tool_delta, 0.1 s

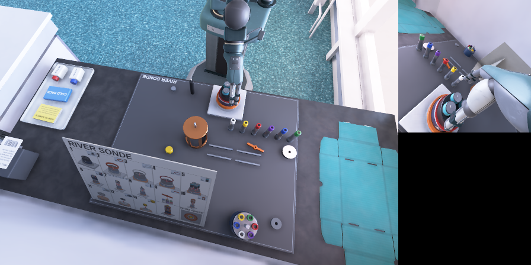R 115 590 401, 5 100 -1, -9 -1 -100, 96, tips 15 -12 123, 24 105 124, 6 106 125. Base. Camera 732, -2 93 36, 100 2 0

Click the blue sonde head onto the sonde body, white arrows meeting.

R500500499500500500500t500500500i500501499m500500500 B500500500
